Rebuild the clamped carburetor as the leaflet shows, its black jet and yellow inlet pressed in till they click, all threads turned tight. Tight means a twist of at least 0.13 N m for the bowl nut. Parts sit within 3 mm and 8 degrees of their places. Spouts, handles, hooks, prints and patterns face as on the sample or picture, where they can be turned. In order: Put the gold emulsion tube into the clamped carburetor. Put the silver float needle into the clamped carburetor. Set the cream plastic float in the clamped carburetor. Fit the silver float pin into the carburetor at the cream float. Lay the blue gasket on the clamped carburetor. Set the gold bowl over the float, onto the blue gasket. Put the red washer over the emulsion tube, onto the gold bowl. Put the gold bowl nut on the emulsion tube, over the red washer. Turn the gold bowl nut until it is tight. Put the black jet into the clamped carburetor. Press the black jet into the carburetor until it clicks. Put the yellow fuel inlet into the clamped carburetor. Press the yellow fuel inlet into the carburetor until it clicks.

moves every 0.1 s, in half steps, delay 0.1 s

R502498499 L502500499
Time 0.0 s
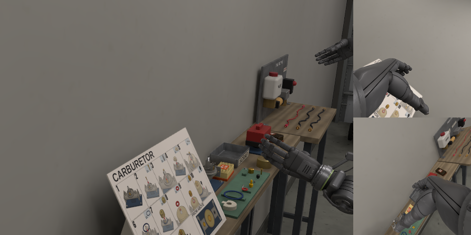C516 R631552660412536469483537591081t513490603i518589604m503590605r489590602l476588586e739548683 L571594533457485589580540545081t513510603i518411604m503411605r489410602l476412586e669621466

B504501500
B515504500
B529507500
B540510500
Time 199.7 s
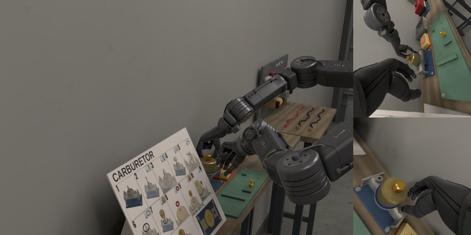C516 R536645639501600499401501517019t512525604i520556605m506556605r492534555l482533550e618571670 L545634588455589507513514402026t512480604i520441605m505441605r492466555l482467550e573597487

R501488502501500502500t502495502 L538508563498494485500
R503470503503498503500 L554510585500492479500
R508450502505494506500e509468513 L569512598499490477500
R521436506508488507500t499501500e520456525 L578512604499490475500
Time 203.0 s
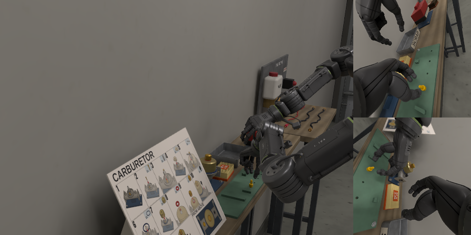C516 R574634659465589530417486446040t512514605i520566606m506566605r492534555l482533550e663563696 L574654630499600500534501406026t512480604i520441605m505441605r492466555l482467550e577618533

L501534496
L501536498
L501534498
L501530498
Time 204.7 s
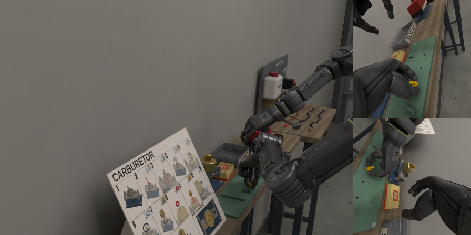C516 R574634659465589530417486446040t512514605i520566606m506566605r492534555l482533550e663563696 L574663630500600500535500406011t513474604i520449605m505451605r492466555l482467550e580621532

Lt500501500i500505500m500500499
Lt500498500i500501500m500502499
Lt500493498i499502499m500505498r500500499l500500499
R501498496 Lt500493498i499500499m500504499r500500497l501500498
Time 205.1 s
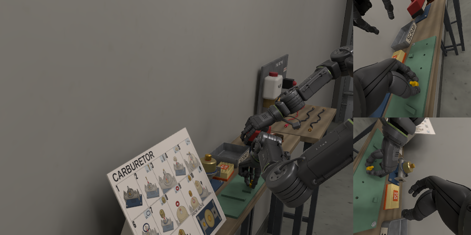C516 R574634659465589530417486446040t512514605i520566606m506566605r492534555l482533550e663563696 L574663630500600500535500406009t513473605i520452606m505452606r492466555l482467550e580621532

Li500501499
Lt500495499i500502499r500500498l501500498
Lt500496499r500499498
Ll500499499
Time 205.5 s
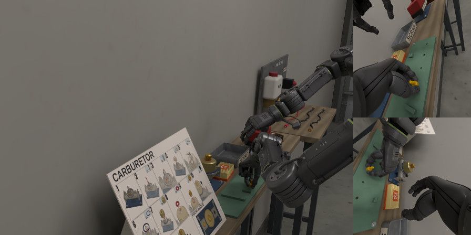C516 R574634659465589530417486446040t512514605i520566606m506566605r492534555l482533550e663563696 L574663630500600500535500406008t513472605i520451605m505452606r492466553l483467547e580621532

hold
hold
L501496498
L501492498t500495498r500500499l500500499
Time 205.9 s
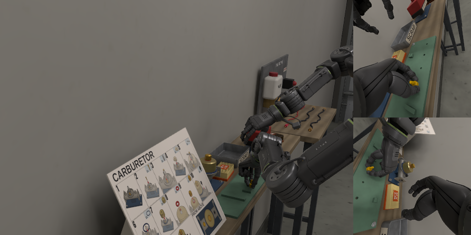C516 R574634659465589530417486446040t512514605i520566606m506566605r492534555l482533550e663563696 L574663630500600500535500406008t513472605i520451605m505452606r492465551l482466547e580621532

L501484498e489492501
L501472498500498500500e487488500
L495452494500492500500
L489432495500488500500
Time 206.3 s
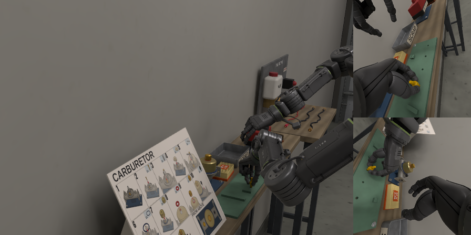C516 R574634659465589530417486446040t512514605i520566606m506566605r492534555l482533550e663563696 L574660630500600500536500407008t513472604i520451605m505452606r492465551l482466546e579620532

L476412489500482500500t500494499i499503499
L460400486500478500500m500504498r500500499e462458503
L440402478500474500500l500500499e442430493
L421412472500474500500e429406485
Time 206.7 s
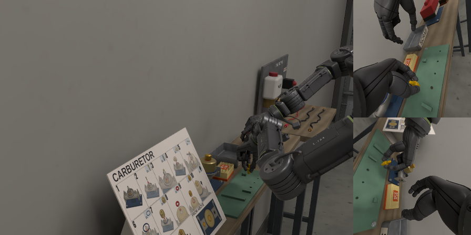C516 R574634659465589530417486446040t512514605i520566606m506566605r492534555l482533550e663563696 L569646629501600500545500411008t513472604i520451605m505452606r492465550l482466546e575616533

L403430467500474500500e428394475
L390446463500474500500e442404470
L380464461500472500500e462432472
L379480458500472500500e478456475
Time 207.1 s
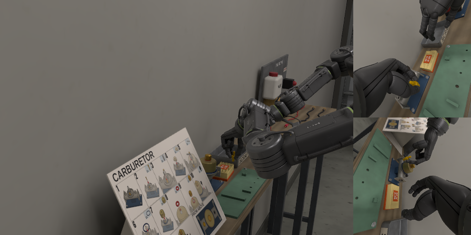C516 R574634659465589530417486446040t512514605i520566606m506566605r492534555l482533550e663563696 L551635623500600500559500420008t513472604i520451605m505452606r492465550l482466545e563598528

L389500461500472500500e491480483
L403518467499474502500
L428532475499476502500
L451540481501478502500
